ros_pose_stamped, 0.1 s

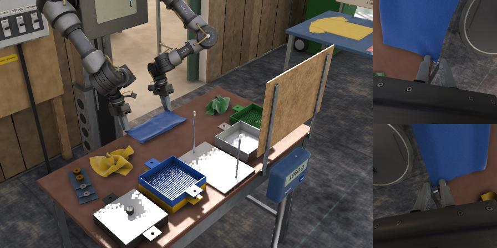R 256 -101 23, 32 0 -95, 95 -1 32, 20. L 258 167 23, 32 0 -95, -95 0 -32, 20. Base. Camera 1512 -998 1049, -58 60 -55, 72 70 1
right_pose: {position: {x: 0.2557, y: -0.1013, z: 0.0230}, orientation: {x: 0.700, y: 0.695, z: 0.116, w: 0.113}}
right_gripper: {position: 0.0199}
left_pose: {position: {x: 0.2577, y: 0.1665, z: 0.0227}, orientation: {x: -0.697, y: 0.699, z: -0.116, w: 0.115}}
left_gripper: {position: 0.0198}
base: {forward: 0.0000, left: 0.0000, turn_left: 0.000}

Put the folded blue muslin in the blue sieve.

right_pose: {position: {x: 0.2500, y: -0.1032, z: 0.0317}, orientation: {x: 0.722, y: 0.677, z: 0.118, w: 0.076}}
right_gripper: {position: 0.0229}
left_pose: {position: {x: 0.2514, y: 0.1647, z: 0.0318}, orientation: {x: -0.686, y: 0.712, z: -0.105, w: 0.107}}
left_gripper: {position: 0.0228}
